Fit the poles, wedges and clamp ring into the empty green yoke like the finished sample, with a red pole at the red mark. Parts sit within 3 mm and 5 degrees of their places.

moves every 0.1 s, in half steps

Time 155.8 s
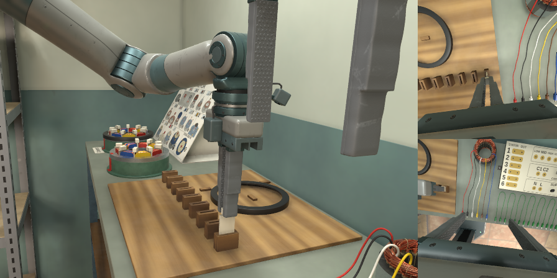C512 R518515323500600500536500407128e521457238 L508564389499600500535501406011e454506453

L497480500
L497458500e511478509
L497436500e524450518
L495424506498498499500e526434528
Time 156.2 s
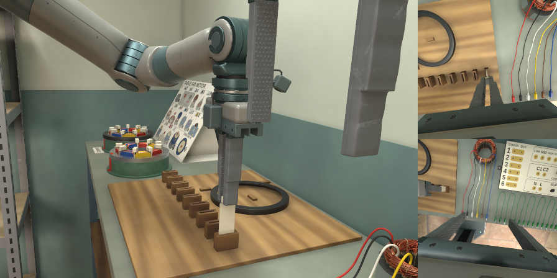C512 R518515323500600500536500407128e521457238 L508557389500600500535500406011e455502454

L480424532498488499500e511420554
L461436566500476500500e478436577
L442452601499462502500e441458593
L428468622499452502500e411480598
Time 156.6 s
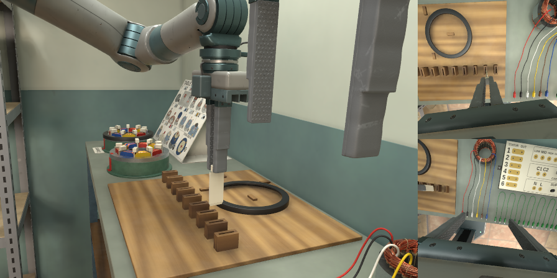C512 R518515323500600500536501407128e521457238 L502547401500600500549500413011e453491466

L421480634499444502500e393488599
L420488636502438501500e382490593
L420494636502434501500e378486585
L420494636502432501500
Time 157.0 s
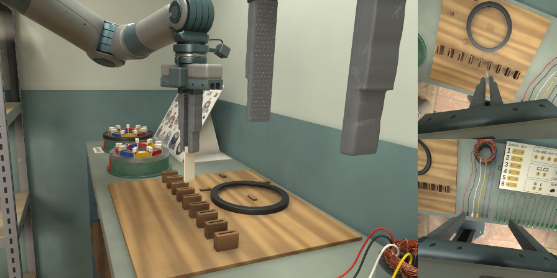C512 R518515323500600500536500407128e521457238 L488545425500600500578500437011e433489483

L420496636502430501500
L422494637500428500500
L421494634500428500500
L420494636500426500500
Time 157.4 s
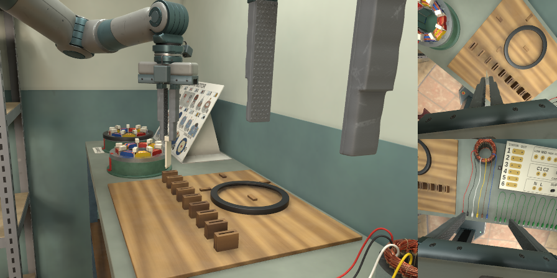C512 R518515323500600500536500407128e521457238 L475544448500600499597500476011e408484496

L421494634500426500500
L423494635502426501500
L421492634502426501500
L420492636502428501500
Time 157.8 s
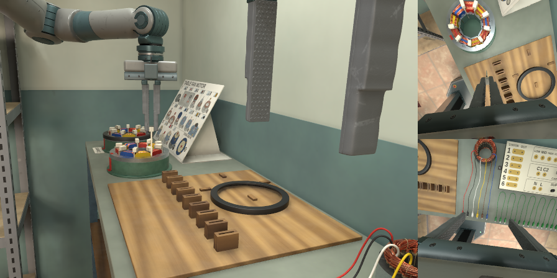C512 R518515323500600500536500407128e521457238 L461543472500600500598500521011e384475502

L420492636502430501500
L420494636503430500500
L421494634501432498500
L421498634501436498500
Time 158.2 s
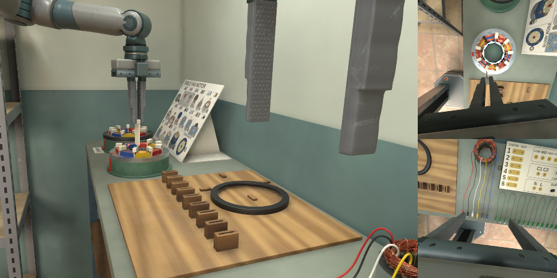C512 R518515323500600500536500407128e521457238 L447543496500600500581500559011e366462503

L423502632501440498500
L426510628502446501500
L435518609502456501500
L449522585502468501500
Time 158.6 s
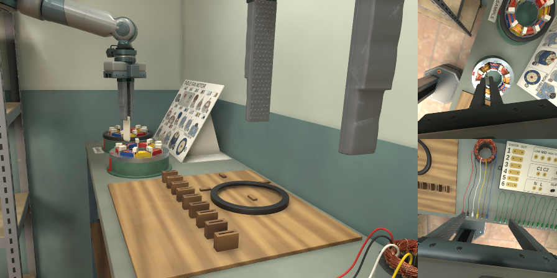C512 R518515323500600500536500407128e521457238 L435545517500600499558501581011e356454502

L469516550503482500500
L486506522
hold
hold
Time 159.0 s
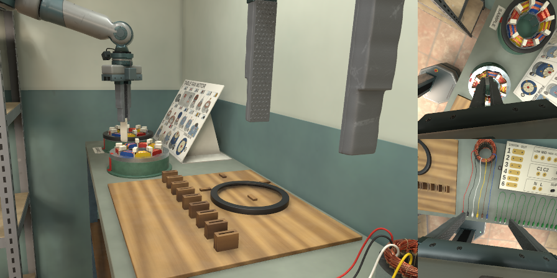C512 R518515323500600500536500407128e521457239 L433547522500600500554500584011e354452501

L500498497500500500500
L500498497
L500500497
L501514496
L502532494501498498500
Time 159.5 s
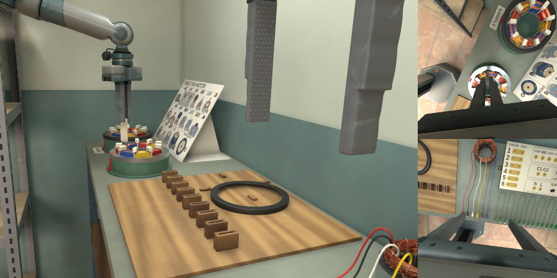C512 R518515323500600500536500407128e521457239 L433547522500600500554500584011e355453502

L501550496
L500562497
L500568497
L500566497
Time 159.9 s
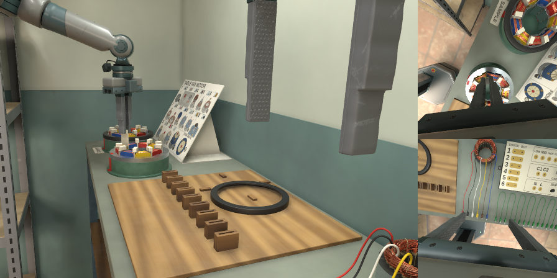C512 R518515323500600500536500407128e521457239 L433558522500600500553500585011e357457502

L497550498
L498532499
L497514498
L500506497
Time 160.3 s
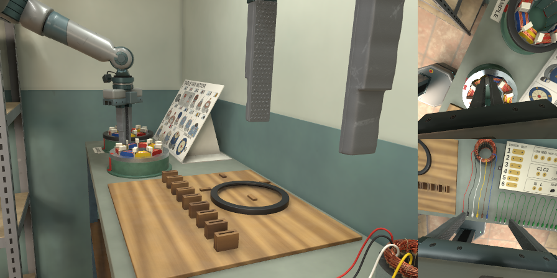C512 R518515323500600500536500407128e521457239 L433565522500600500553499585011e358461502

hold
L500502497
hold
hold
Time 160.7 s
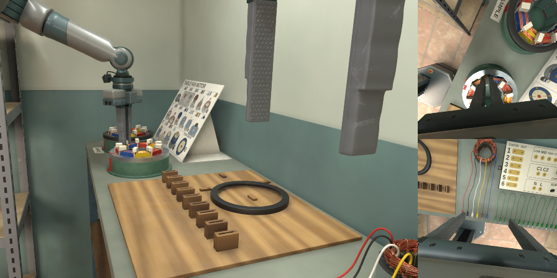C512 R518515323500600500536500407128e521457239 L433565522500600501553499585011e358461502

L500502497500500500514
hold
hold
hold
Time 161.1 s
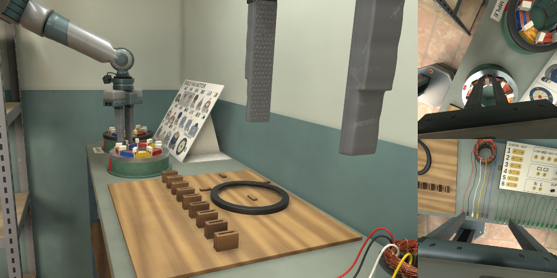C512 R518515323500600500536500407128e521457239 L433566522500600500553499585025e359461502

L497490498
L497472498
L505456491500502500500
L527452468500506500500
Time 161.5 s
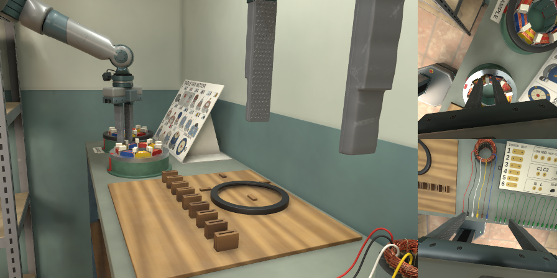C512 R518515323500600500536500407128e521457239 L433562522501600501553499585025e358459502

L553460438500510500509
L579476412500516500500
L592490397500522500500e563554503
L598500386499524502500e580564501
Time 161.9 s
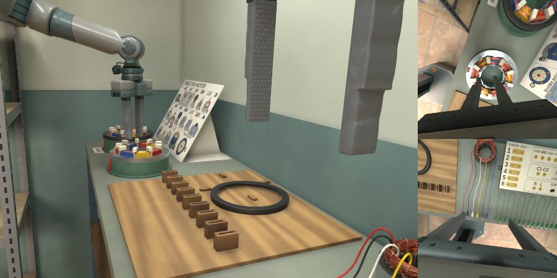C512 R518515323500600500536500407128e521457239 L443558511500600501559499581034e364464502

L599504385500526500500
L599506385500528500500
L598510386500530500500
L600518388500530500500
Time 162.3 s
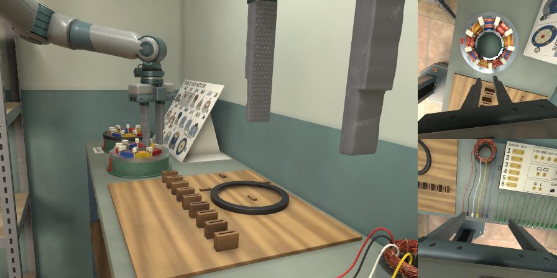C512 R518515323500600500536500407128e521457239 L462559489500600500573500569034e379476501

L600524388500528500500
L600528388500528500500e620564466
L598528386500528500500
L597528388500528500500
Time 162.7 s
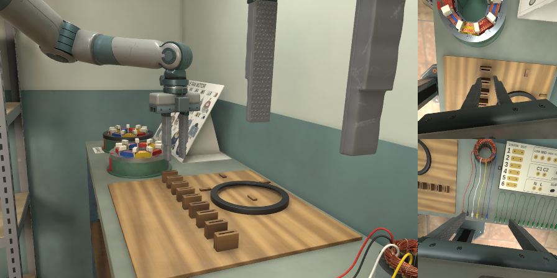C512 R518515323500600500536500407128e521457239 L480564470500600500583500555034e400488496

L597528388498526499500
L596528390498524499500
L592528394500522500500
L578524409501518498500e598528439
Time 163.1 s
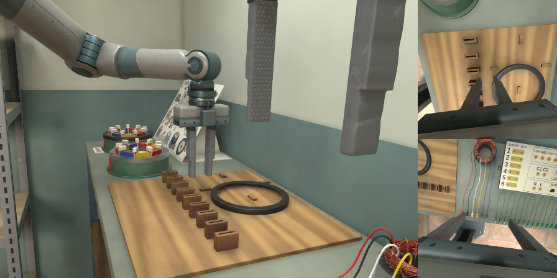C512 R518515323500600500536500407128e521457239 L497569451499600500591501542034e420497485

L562516429501514498500
L535508459
L515502481
hold
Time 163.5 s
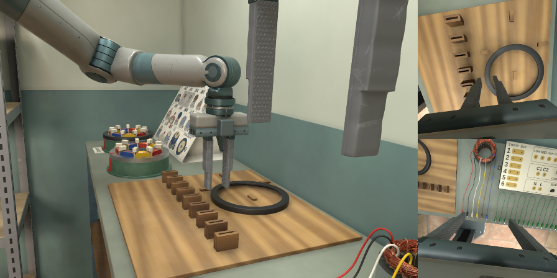C512 R518515323500600500536500407128e521457238 L506572442500600500593500536034e429499479

hold
hold
L498516499
L498534496
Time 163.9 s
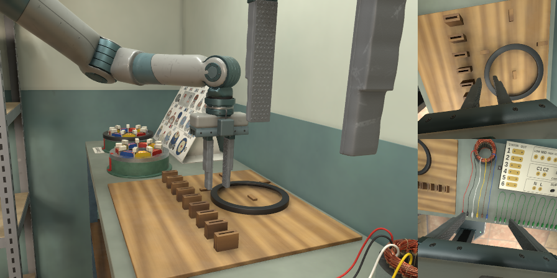C512 R518515323500600500536500407128e521457238 L506572442500600500593500536034e429499479

L498544496
L497538498
L498526499
L497516500
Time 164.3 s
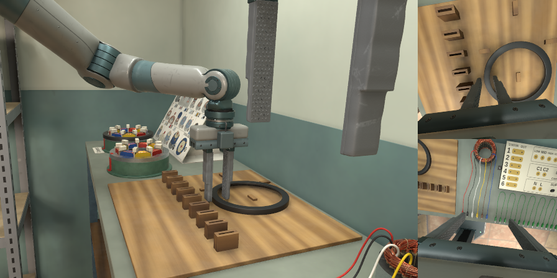C512 R518515323500600500536500407128e521457238 L506579441500600500593500536034e429503477

hold
hold
L498498499
L498498499500500500466
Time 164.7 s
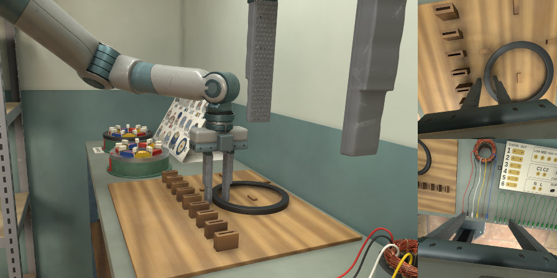C512 R518515323500600500536500407128e521457238 L506580441500600500593500536034e429503477

hold
hold
hold
L498478499
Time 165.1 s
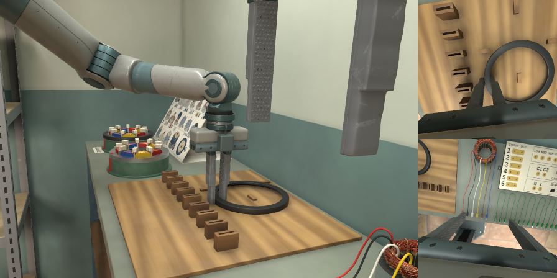C512 R518515323500600500536500407128e521457238 L506580441500600500593500536018e429503477

L498442499
L491416508
L474410520e485458536
L454420533e466458544
